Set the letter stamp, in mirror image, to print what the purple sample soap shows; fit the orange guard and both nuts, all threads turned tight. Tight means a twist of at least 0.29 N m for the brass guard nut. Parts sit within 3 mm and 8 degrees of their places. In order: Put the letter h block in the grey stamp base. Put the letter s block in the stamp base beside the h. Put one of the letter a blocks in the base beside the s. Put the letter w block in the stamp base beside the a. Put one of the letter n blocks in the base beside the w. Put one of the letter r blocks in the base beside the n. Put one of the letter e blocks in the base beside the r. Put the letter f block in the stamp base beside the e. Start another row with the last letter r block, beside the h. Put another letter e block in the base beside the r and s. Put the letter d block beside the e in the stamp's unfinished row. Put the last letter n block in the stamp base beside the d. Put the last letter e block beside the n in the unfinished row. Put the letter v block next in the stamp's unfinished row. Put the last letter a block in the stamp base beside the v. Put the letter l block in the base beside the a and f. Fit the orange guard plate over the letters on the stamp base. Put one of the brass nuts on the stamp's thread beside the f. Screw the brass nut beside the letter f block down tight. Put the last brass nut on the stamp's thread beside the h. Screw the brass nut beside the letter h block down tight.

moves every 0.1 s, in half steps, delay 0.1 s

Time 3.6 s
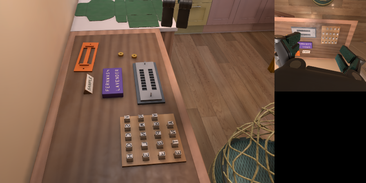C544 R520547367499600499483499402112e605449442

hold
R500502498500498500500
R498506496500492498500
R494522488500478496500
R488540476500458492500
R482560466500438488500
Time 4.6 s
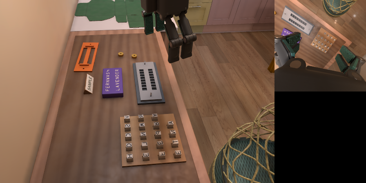C544 R514566357511599507551500414112e578470438

R469582458512410488500e431580439
R465580458514412492500e443574431
R465578456514412494500e453568427
R467570460514422496500e467556434
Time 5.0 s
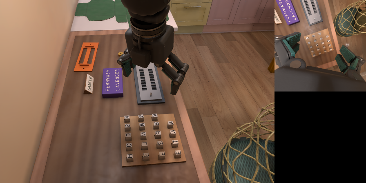C544 R508582349511597522590500456112e567483428

R472558468512434500500e479542446
R480538478508454502500e488526464
R490520488504476502500
R496506496502492502500
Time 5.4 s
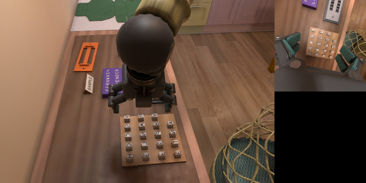C544 R502595341499594533600499506112e561494415

hold
hold
R500500500500500500460
R498504496500500500460
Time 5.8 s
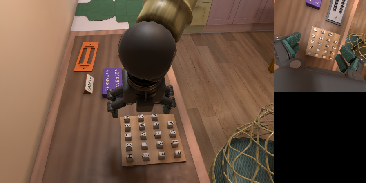C544 R501595341498594534600500508112e561494415

R494510490500500500460
R488526476500500500460
R483542462500498500460
R477552452500498502470
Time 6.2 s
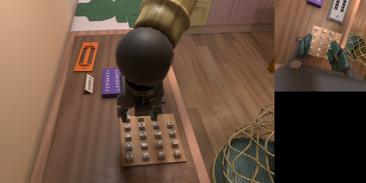C544 R499599337498594534600499508057e559499409

R475556450e481558452
R481548458e483554464
R486536472e482548484
R494520486e484536502
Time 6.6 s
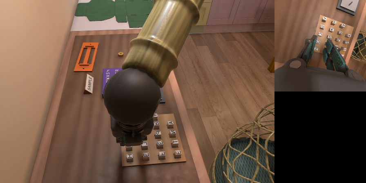C544 R495610328497594534600500509030e555511401

R500510496e488522510
R500504500
hold
R500500500
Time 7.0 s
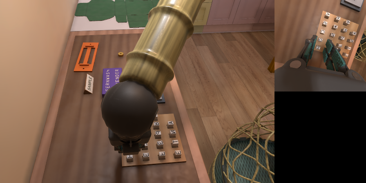C544 R494612327497594534600500509030e554514402

hold
hold
hold
R500502500498500500500
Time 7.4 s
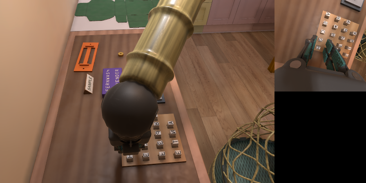C544 R494612327497594534600500509030e554514402

R500504502
R500512504
R502520502
R502528500
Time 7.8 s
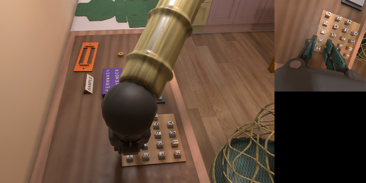C544 R494615327497594533600500509030e553514403

R500530500
R500528502
R500522500
R502512500
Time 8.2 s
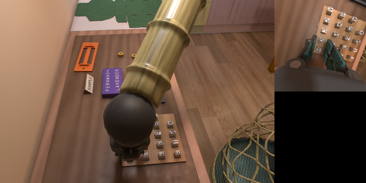C544 R494621327497594533600500509030e552517402

R502506500
hold
hold
R500500498498500500480
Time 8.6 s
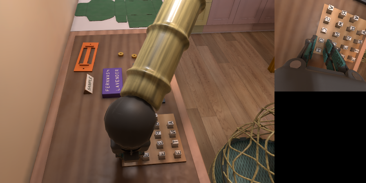C544 R494622327497594533600500509030e552518402

hold
R500498500
hold
hold
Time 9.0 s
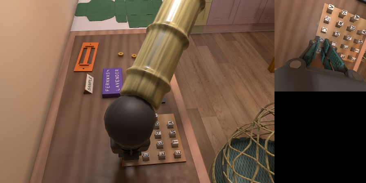C544 R494622327497595532600501509015e552518402

R500494500
R500484500e500496504
R500466502e502488510
R502452504
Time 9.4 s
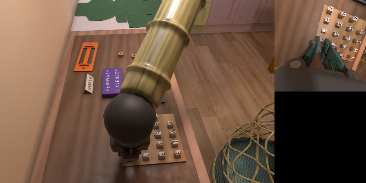C544 R494618327497595532600501509015e553516403

R504454518
R508464534
R509480560
R513492584502500498500e501470576
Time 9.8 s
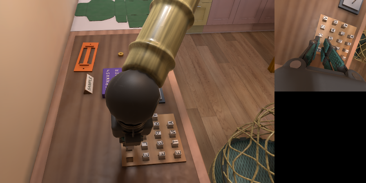C544 R496610335496595532600501509015e554508411

R517498600e501472588
R519500606e507466590
R519498608e513464590
R521500606e515470590
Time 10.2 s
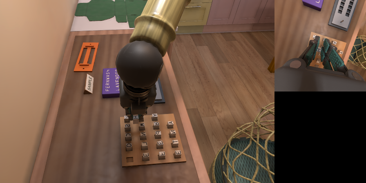C544 R499610354497594533600500509015e555503425

R519500606e517474588
R518500608e519476586
R519498604e523476584
R519498598e525480580
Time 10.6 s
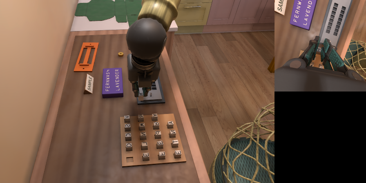C544 R503610377497594533600500509015e559497445

R515500582e521486564
R511502560502502500500e515492546
R506508534
R502514514
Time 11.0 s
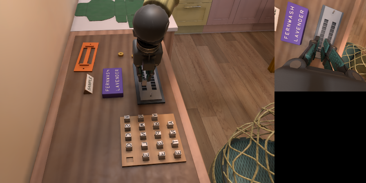C544 R506611393497594533600501508015e563494459

R500518502
R500516498
R500510498
R500506500
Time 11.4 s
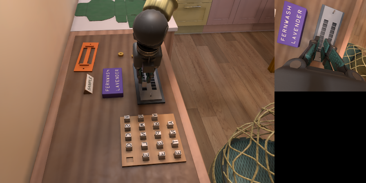C544 R506614394497594534600500508015e562495459

R500504500
R500504500
hold
hold
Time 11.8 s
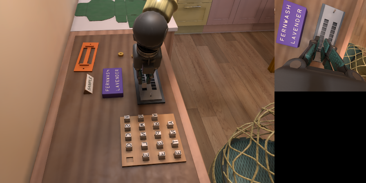C544 R506615394497594534600500508015e562495459

hold
R502502500
R504506498
R504508498
R502510498
R500510500
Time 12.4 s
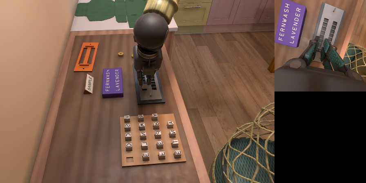C544 R506617394497594534600500508015e562496459

R500510500
R500510500
R500510500
R500506498
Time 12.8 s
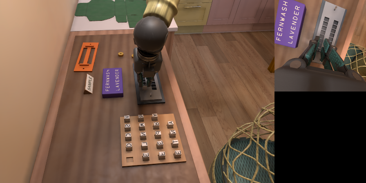C544 R506619394497594534600500508015e561497458

hold
hold
hold
R500500500498500500510
R500500500498500500508
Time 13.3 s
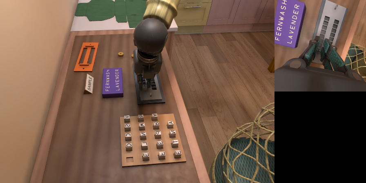C544 R506619394497594534600500508015e561497458

hold
hold
R502496500
R502492500e500500504
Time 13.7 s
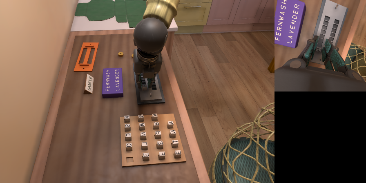C544 R506619394497594533600500508023e561497459

R500482500e502496506
R500470500e508488506
R498468494500500500507e508486498
R494476482e500494486
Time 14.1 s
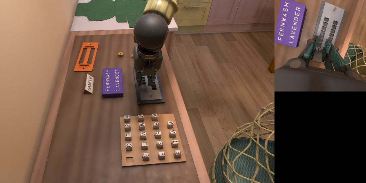C544 R506616394497594533600500508023e562496460

R487488460e490504468
R477496436e481516446
R471500416502500500500e475522426
R467500404e473528416
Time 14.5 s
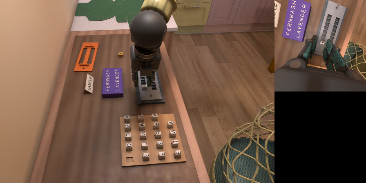C544 R503612383497594533600500508030e559497449

R465500398e475530412
R465502398e477534412
R469502408e483532420
R475506424e487530434
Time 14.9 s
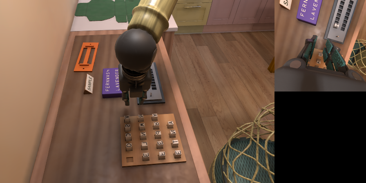C544 R496612364498594534600500508030e555503435

R483512448
R492516474
R498516492
R500510500
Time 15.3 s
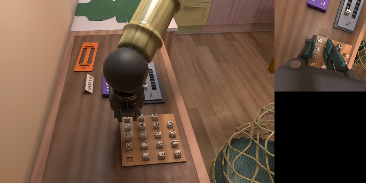C544 R492615352498594534600500508030e553508423

R500504500
hold
R500500500
hold
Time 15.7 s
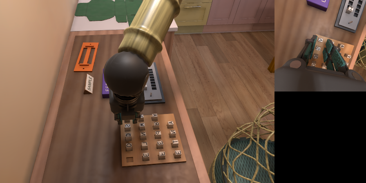C544 R492616352497594533600500508030e552509423

hold
R500502500
R500508500
R500518500
R500524500
R500520500
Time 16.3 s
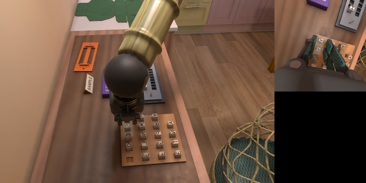C544 R492619352497594533600500508030e552510422

R500514500
hold
hold
R500500500500500500480
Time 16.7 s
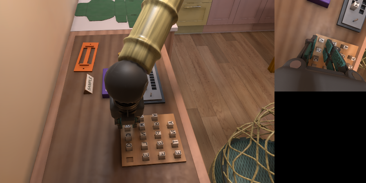C544 R492622352497594533600500508030e551511422

hold
hold
hold
hold
R500494500
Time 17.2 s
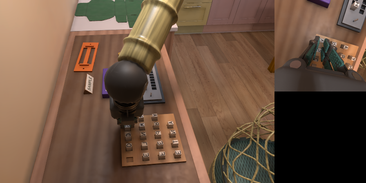C544 R492622352497594533600500508015e551511422

R500484500
R502466500e504488510
R502452504
R504452516
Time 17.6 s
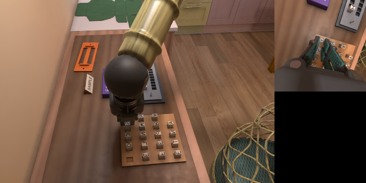C544 R492615352497594533600500508015e553508424

R510462532
R519480558
R525492582e513472574
R529500596e515476588
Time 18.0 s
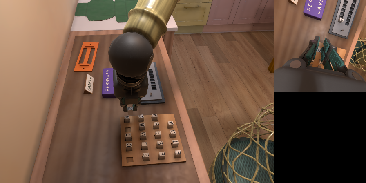C544 R496610364497594533600501508015e556501435

R531500602e521472588
R533498602e525472586
R533498600e527476584
R527500590e525482574
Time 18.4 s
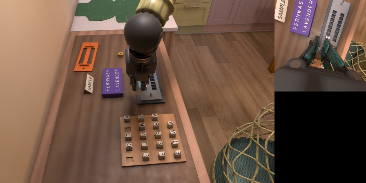C544 R502610383497594533600501508015e559496449

R521502574e521486558
R513508548e512494534
R508514522e502504516
R504524506
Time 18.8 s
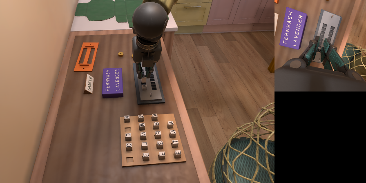C544 R506611397497594533600500508015e564493462

R500528502
R500520500
R500508500
hold
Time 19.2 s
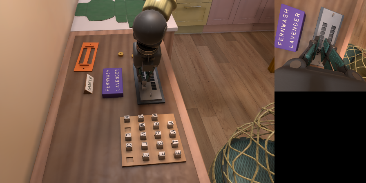C544 R506616398497594534600500508015e563496462

hold
R500502498
R500506498
R500508500500500498500
R502508500
